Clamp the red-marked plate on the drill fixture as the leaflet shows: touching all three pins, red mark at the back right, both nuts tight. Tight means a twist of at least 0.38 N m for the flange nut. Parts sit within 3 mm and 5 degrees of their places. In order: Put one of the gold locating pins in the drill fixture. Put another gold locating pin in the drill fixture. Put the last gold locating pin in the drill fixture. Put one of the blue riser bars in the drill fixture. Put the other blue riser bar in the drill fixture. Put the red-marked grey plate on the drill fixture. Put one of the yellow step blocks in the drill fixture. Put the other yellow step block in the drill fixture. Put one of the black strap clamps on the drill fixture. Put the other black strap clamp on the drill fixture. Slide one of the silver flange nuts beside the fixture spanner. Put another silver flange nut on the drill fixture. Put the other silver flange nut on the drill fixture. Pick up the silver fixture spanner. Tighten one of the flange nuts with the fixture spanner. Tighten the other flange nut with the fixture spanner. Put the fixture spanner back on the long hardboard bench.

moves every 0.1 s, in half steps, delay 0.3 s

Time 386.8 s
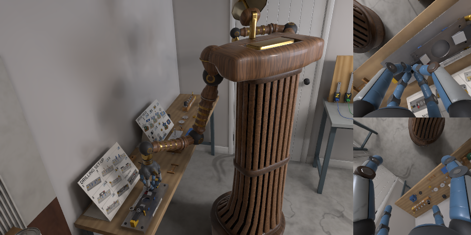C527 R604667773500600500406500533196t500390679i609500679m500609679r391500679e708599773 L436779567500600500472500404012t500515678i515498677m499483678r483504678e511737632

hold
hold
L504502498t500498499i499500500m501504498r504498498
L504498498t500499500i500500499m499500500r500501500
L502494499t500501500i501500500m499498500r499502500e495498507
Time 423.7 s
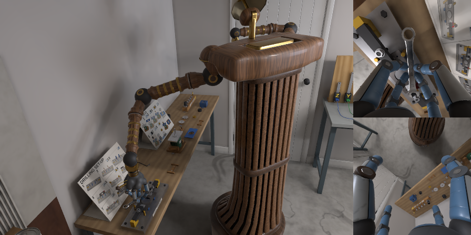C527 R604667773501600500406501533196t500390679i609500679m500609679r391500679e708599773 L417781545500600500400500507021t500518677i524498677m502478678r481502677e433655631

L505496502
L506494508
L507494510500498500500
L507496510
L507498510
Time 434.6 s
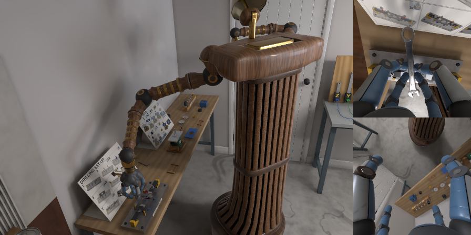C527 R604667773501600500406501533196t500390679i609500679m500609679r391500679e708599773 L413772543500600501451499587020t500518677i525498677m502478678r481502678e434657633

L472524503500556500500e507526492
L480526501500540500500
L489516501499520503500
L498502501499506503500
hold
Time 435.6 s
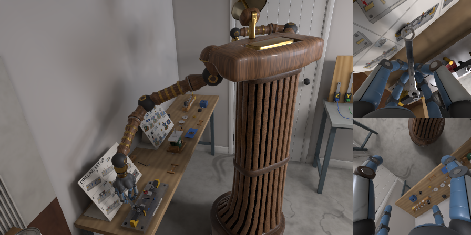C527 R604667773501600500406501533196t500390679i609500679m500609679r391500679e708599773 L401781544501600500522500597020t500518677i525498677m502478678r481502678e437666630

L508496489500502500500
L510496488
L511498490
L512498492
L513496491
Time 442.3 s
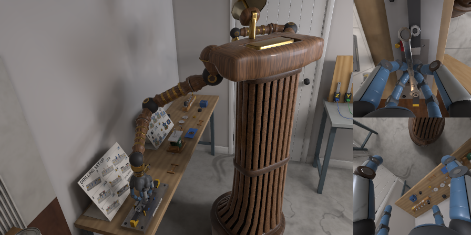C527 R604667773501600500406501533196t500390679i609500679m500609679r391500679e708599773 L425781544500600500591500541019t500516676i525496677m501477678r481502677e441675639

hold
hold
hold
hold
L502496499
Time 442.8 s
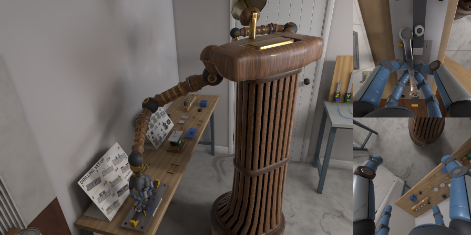C527 R604667773501600500406500533196t500390679i609500679m500609679r391500679e708599773 L424781544500600500589500545020t500517677i525497677m501478678r481502677e441675639

L500496500
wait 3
L502498504
L501498511
L501496515
L500496518
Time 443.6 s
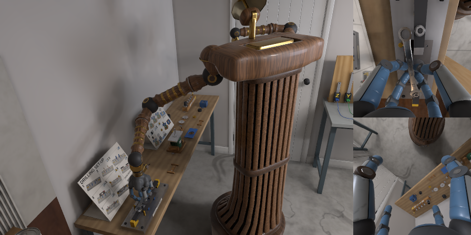C527 R604667773501600500406501533196t500390679i609500679m500609679r391500679e708599773 L423781544500600500589500545019t500517677i525497677m501478678r481503677e441674640

L501498520
L501498520
L502498517e499494516
L505494509500502500500
L515480494500516500500
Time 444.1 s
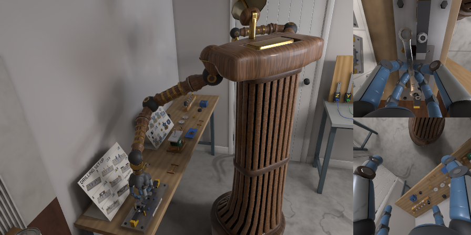C527 R604667773501600500406501533196t500390679i609500679m500609679r391500679e708599773 L423781549500600500589500545020t500517677i525497677m502478678r481503677e442674645

L530468480500534500500
L546470467500554500500e506516490
L557476457500570500500e509526482
L561482453500574500500e515538477
L561484453500574500500e518542475
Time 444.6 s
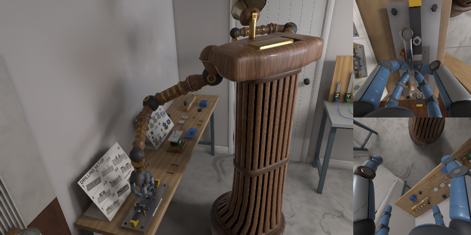C527 R604667773501600500406501533196t500390679i609500679m500609679r391500679e708599773 L426777549500600500595500532020t500517677i525497677m502478678r481503677e442674646

L562490454500576500500e522546473
L558504456500572500500e526550471
L541532470500546500500e525544478
L518552486500520500500e521534489
L507538496500508500500e512518498
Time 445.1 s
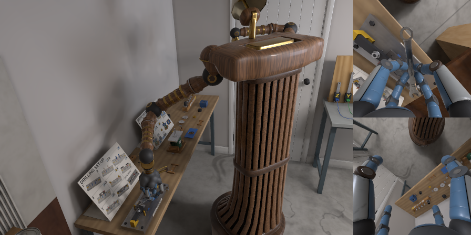C527 R604667773501600500406501533196t500390679i609500679m500609679r391500679e708599773 L442773537500600500593500463020t500517677i525498677m502478678r481503677e446685639

hold
hold
L504496498498498501500
L504498498
Lt501491495i487511493
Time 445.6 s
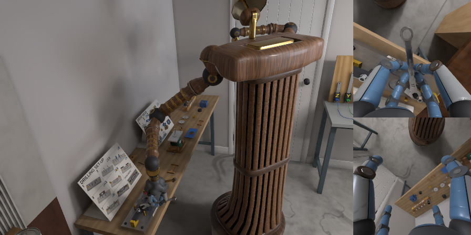C527 R604667773501600500406501533196t500390679i609500679m500609679r391500679e708599773 L447781533500600500582500442020t500517677i525498677m502478678r481503677e450692635

L502498499
hold
L499498498500498500500
L496498497500496500500
L494498497500494500500
L491498496500492500500
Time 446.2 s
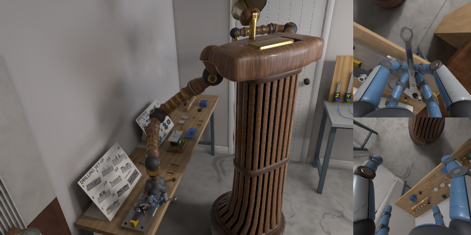C527 R604667773501600500406501533196t500390679i609500679m500609679r391500679e708599773 L447781533500600499582499443020t500517677i525498677m502478678r481503677e450692635

L491498496
L493498495
L492498493
L492496493
L491496491
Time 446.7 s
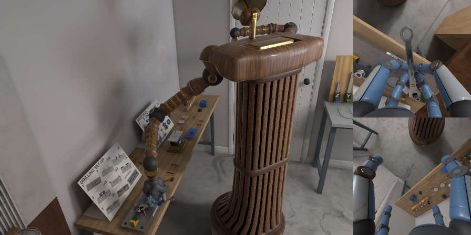C527 R604667773501600500406501533196t500390679i609500679m500609679r391500679e708599773 L444782532501600499585499447020t500517677i525498677m502478678r481503677e450691634

L492498493
L492498493
L493498495
L498498492501504502500
L503496489501510502500
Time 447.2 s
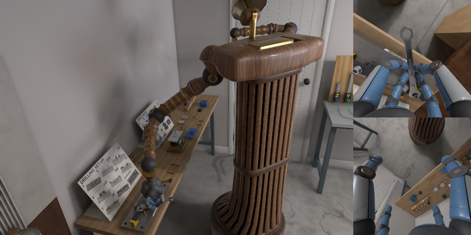C527 R604667773501600500406501533196t500390679i609500679m500609679r391500679e708599773 L442782530500600499585499447019t500518677i525498677m502479678r481503677e449691632

L505496488500514500500e501502493
L505498488500516500500e501502493
L505498488500516500500t501491495i486511493
L504498487498514501500t501491495
L504498487499514503500t501491495
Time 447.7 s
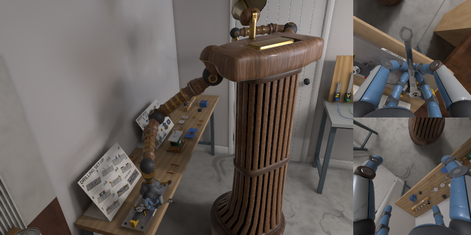C527 R604667773501600500406501533196t500390679i609500679m500609679r391500679e708599773 L441782528500600500581500441019t500517677i525498677m502479678r481503677e450691629

L504498487501516502500t501491495
L503498485500516500500t501491495
L503498485498514501500t501491495
L504498487498514501500t501491495
L504496487500516500500t501491495e502500490
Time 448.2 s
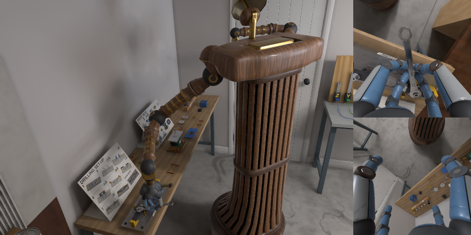C527 R604667773501600500406501533196t500390679i609500679m500609679r391500679e708599773 L442782525500600500573500431019t500517677i525497678m502479678r481503677e451693627

L503496485500516500500t501491495
L503498485500516500500t501491495
L503498485498514501500t501491495
L502498486498514501500t501491496
L502498486500516500500t501491496
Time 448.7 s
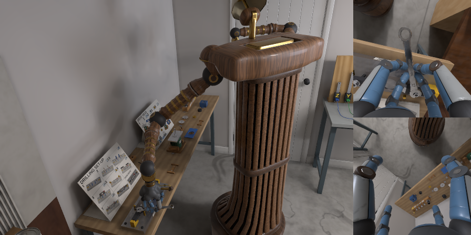C527 R604667773501600500406501533196t500390679i609500679m500609679r391500679e708599773 L442782522500600500561500421019t500517677i525497678m502479678r481503677e452695623

L504496503500496500500t501492495
L504498507t501492495
Lt501491495
L502498499t501491495
Lt501491495
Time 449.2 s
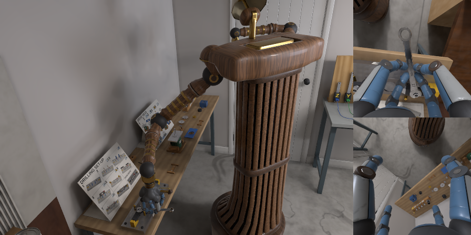C527 R604667773501600500406501533196t500390679i609500679m500609679r391500679e708599773 L442781521500600500557500418019t500517677i525497678m501479678r481503677e453696622

Lt501491495
L501496497501504502500t501491495
L502496490501512502500t501491495
L501498488500514500500t501491495
L501498493500508500500t501491495
L502498495t501491495
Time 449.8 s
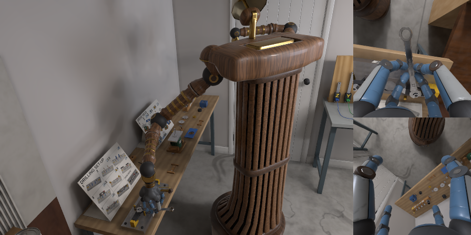C527 R604667773501600500406501533196t500390679i609500679m500609679r391500679e708599773 L442781520500600500556500417019t500518677i525497678m502479678r481503677e453696622

Lt501491495
Lt501491496
L501498493498504501500t501491496
L501498488498510501500t502492496
L500496487501512502500t502492495
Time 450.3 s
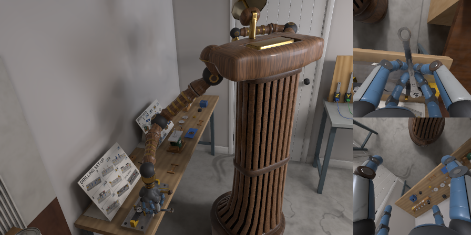C527 R604667773501600500406501533196t500390679i609500679m500609679r391500679e708599773 L442782520500600500552500415019t500517677i525497678m501479678r481503677e454696621

L499496485501512502500t502492495e498496488
L499498485500514500500t502492495e498496488
L499498489t502492496
Lt502492496
Lt502492496
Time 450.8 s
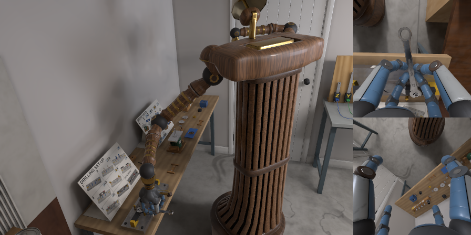C527 R604667773500600500406501533196t500390679i609500679m500609679r391500679e708599773 L442781517500600500544500410019t500517677i525497678m502478678r481503677e454697619

Lt502491495
Lt502491495
L503498501501494502500t502491495
L504498507501484502500t502492495
L502498508500486500500t502491495
Lt502491495
Lt502491495
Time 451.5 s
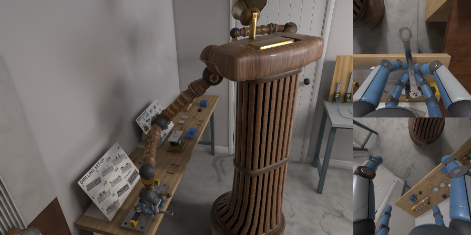C527 R604667773501600500406501533196t500390679i609500679m500609679r391500679e708599773 L442781517500600500544500410019t500517677i525497678m502478678r481503677e454696619

L504496500t502491495
Lt502491495
L507498501t502491495
L512498501t502491495
L516498501t502491495
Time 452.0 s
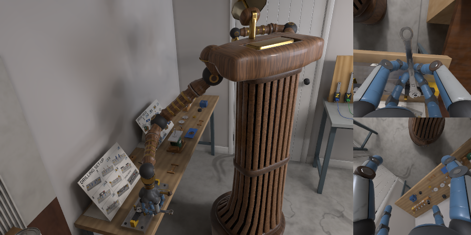C527 R604667773501600500406501533196t500390679i609500679m500609679r391500679e708599773 L442781518500600500550500413020t500518677i525498678m502479678r481503677e454696620

L521498501t502491495
L523498501t502491495
L525498501t502491495
L521498501t502491495
L516498501500498500500t502491495e497498506
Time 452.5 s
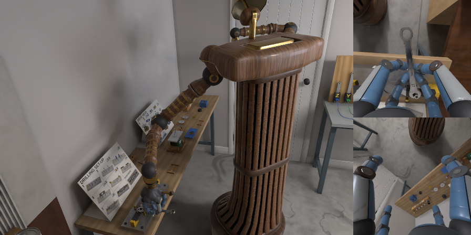C527 R604667773501600500406501533196t500390679i609500679m500609679r391500679e708599773 L445781519500600500550500413020t500518677i525498678m502479678r481503677e455698621

L509484513500486500500t502491495e489486517
L502466530500470500500t502491495e482478534
L499462550500452500500t502491495e476468553
L500468565500436500500t502491495e473460566
L497472573502428499500t502491495e474454572
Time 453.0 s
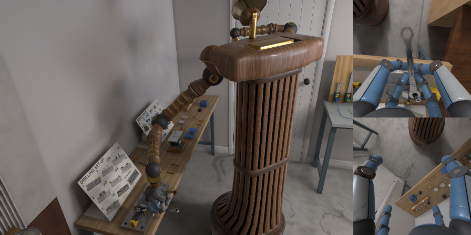C527 R604667773501600500406501533196t500390679i609500679m500609679r391500679e708599773 L449779521500600500556500417020t500518677i525498678m502479678r481503677e453696625

L497476573502426499500t502491495e476452571
L497476573502426499500t502491495e476446571
L497478573502426499500t502491495e479442569
L498480575502426499500t502491495e484442569
L498484575502426499500t502491495e488440567
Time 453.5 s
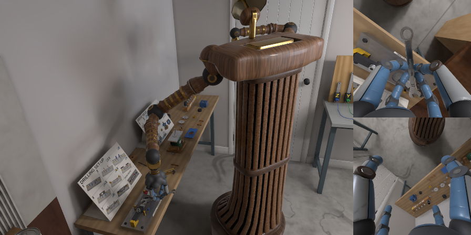C527 R604667773501600500406501533196t500390679i609500679m500609679r391500679e708599773 L448772538499600499592501461020t500518677i525498678m502479678r481503677e447686641

L498488575502426499500t502491495e491440565
L498492578502428499500t502491495e496440563
L497496576502428499500t502491495e500442561
L498496575501426497500t502491495e502438560
L499498577501426497500t502491495e503436555
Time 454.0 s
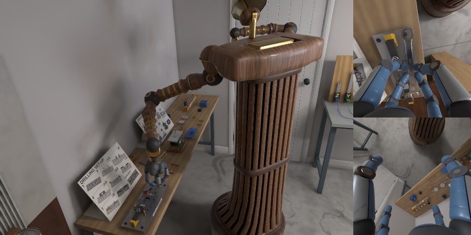C527 R604667773501600500406501533196t500390679i609500679m500609679r391500679e708599773 L447768559499600499595501532020t500518677i525498678m502479678r481503677e443670659

L497498576502428499500t502491495e504434552
L497496576502428499500t502491495e507434548
L497496576500428500500t502491495e510434545
L499498577500426500500t502491495e511432544
L499498577500426500500t502491495e514436540
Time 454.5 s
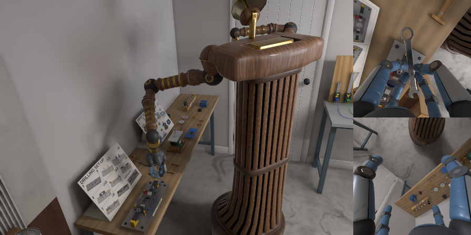C527 R604667773501600500406501533196t500390679i609500679m500609679r391500679e708599773 L445768583500600499545500589020t500518677i525498678m502479678r481503677e444649677

L497496576500428500500t502491495e514432536
L497498576502428499500t502491495e512434528
L498500575502426499500t502491495e511434521
L498504575500426500500t502491495m490516491e512438519
L497512573500428500500t502491495e510450511
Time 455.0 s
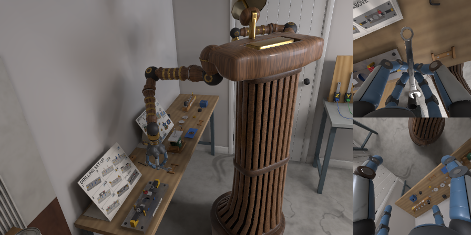C527 R604667773501600500406501533196t500390679i609500679m500609679r391500679e708599773 L444768603501600499482501598020t500518677i525498678m502479678r481503677e446635686

L498520571500428500500t502491495e506462503
L499524568500428500500t502491495
L496526565501430502500t502491495e514490522
L499532564502430499500t502491495e532526549
L499534564502430499500t502491495e543538561
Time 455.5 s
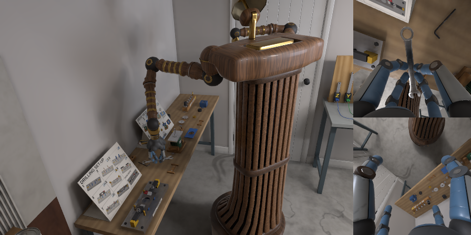C527 R604667773501600500406501533196t500390679i609500679m500609679r391500679e708599772 L443772626501600500418501557020t500518677i525498678m502479678r481503677e449619689

L499536564500432500500t502491495e545536560
L498534562501434502500t502491495e546540555
L499542555501440502500t502491495e546548550
L501556542500452500500t502491495e540564538
L499554528500468500500t502491495e535564529
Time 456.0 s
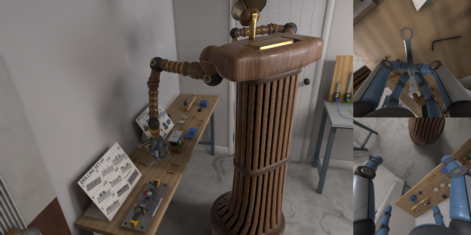C527 R604667773501600500406501533196t500390679i609500679m500609679r391500679e708598773 L442780642501600500400501500020t500518677i525498678m502478678r481503677e456626700

L500544509t502491495e536564526
L500526500501498502500t502491495e527546518
L502510499t502491495e517522511
L502500499t502491495e506508503
Lt502491495e500500500
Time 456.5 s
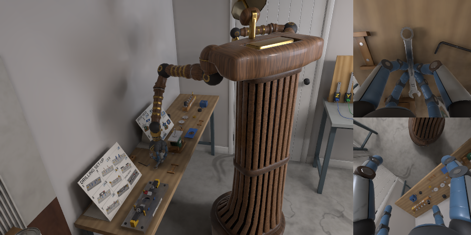C527 R604667773500600500406500533196t500390679i609500679m500609679r391500679e708599772 L442795653501600500407501462020t500518677i525498678m502478678r481503677e468644711

Lt502491495
Lt502490495
L501500497500498500500t501495497i492504496m496509495r506496497
Lt500499500i499501500m499501500r501499500e514510511
Lt500501500i501500500m500499500r499500500e521518514
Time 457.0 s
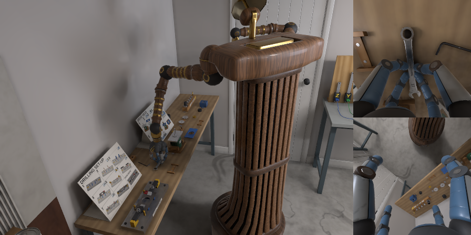C527 R604667773500600500406500533196t500390679i609500679m500609679r391500679e708599772 L441795653500600501407500462020t500518677i525498677m502479678r481503677e468644711

Lt500502500i502501500m500498500r498499500e520520512
Lt500502500i502501500m499498500r498499500e516518510
Lt500503500i503501500m499497500r497499500e520516512
Lt500508500i507502500m498493500r492497500
Lt500510501i508503501m498492501r491497501
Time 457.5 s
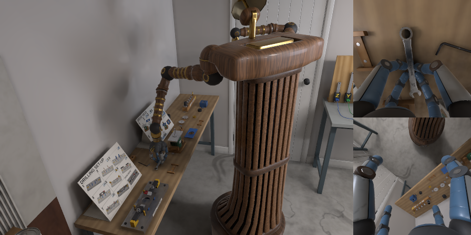C527 R604667773500600500406500533196t500390679i609500679m500609679r391500679e708599773 L441795653500600500408501462023t500520677i527497678m503477678r480504678e472648714

Lt500510501i505502501m498495501r493497501
Lt500508502i503501502
Lt500503501i498500501
L500490500t500499501i497500501m500500501e517506511
L500468500t500498500i497500499m500503499r503500499e542512528
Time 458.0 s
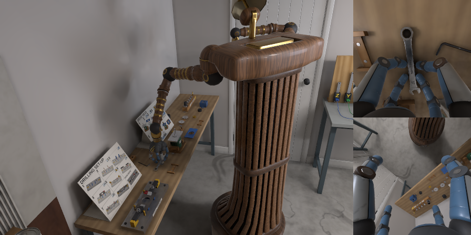C527 R604667773500600500406500533196t500390679i609500679m500609679r391500679e708599773 L442795653500600500408500462040t500530678i533500678m500470678r471501678e474649715

L501444497t500493497i491500496m500510496r510500496e555508537
L503424496t500499500i499500500m500500501r500500501e542480533
L502412499t500499500i498500500m500502500r501500500
L501410497t500503502i503500502m500495502r494500502
L500418496
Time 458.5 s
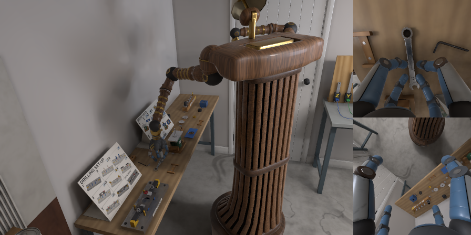C527 R604667773501600500406501533196t500390679i609500679m500609679r391500679e708599773 L441786653500600500408500462033t500527677i527500677m500475677r476500676e483649722

L499430498r497500501
L499450498
L501476497
hold
hold
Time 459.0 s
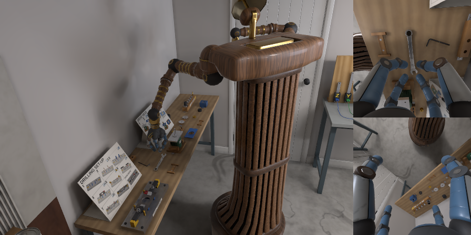C527 R604667773500600500406500533196t500390679i609500679m500609679r391500679e708599773 L441766653500600501408500462039t500530679i529500678m500471679r471500678e485636725

hold
hold
L500500496
L500502496
hold
L501500497
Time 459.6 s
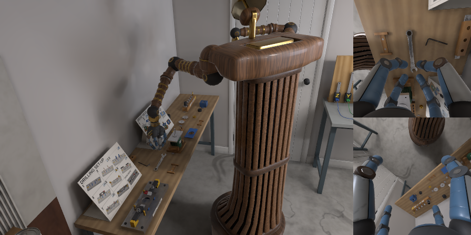C527 R604667773500600500406500533196t500390679i609500679m500609679r391500679e708599773 L441763653500600500408500462040t500530679i529500678m500471679r470500679e485633725

hold
hold
hold
hold
hold
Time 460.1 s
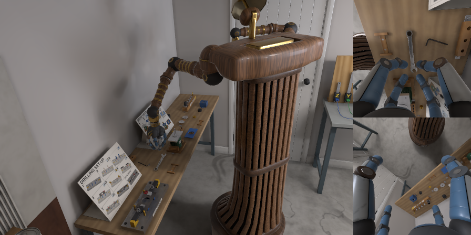C527 R604667773500600500406500533196t500390679i609500679m500609679r391500679e708599773 L441763653500600500408500462040t500530679i529500678m500471679r470500679e485634725

hold
hold
hold
hold
hold
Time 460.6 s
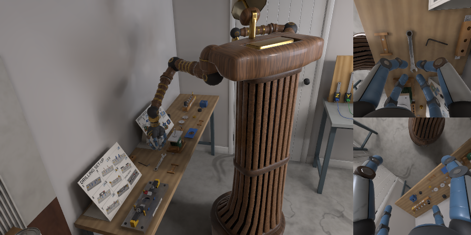C527 R604667773500600500406500533196t500390679i609500679m500609679r391500679e708599773 L441763653500600500408500462040t500530679i529500678m500471679r470500679e485634725

done
